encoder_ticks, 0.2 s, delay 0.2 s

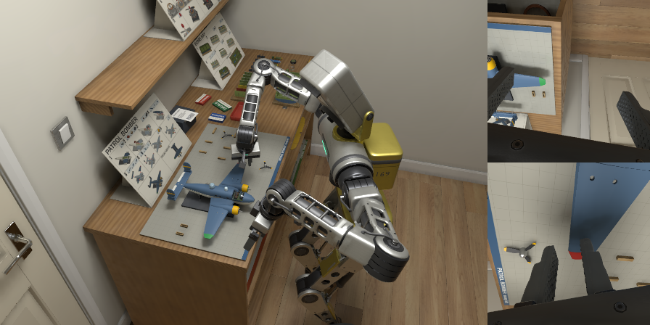R joints 110 37 -119 118 -89 85 -16, 377 -197 110, 2 -31 -95, 100 6 0, 25. L joints -8 107 29 128 111 -76 15, 359 281 271, 29 -17 -94, 50 86 0, 110. Torso joints 388. Base. Camera 400 1031 1228, -1 -74 -67, -100 4 -3
3295,2468,689,3388,1034,3013,1862,25,1956,3264,2376,3502,3309,1186,2213,110,388,0,0,2048

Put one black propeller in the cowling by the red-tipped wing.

3284,2720,701,3362,1059,2910,2081,25,1956,3265,2377,3501,3310,1185,2213,110,387,0,0,2048
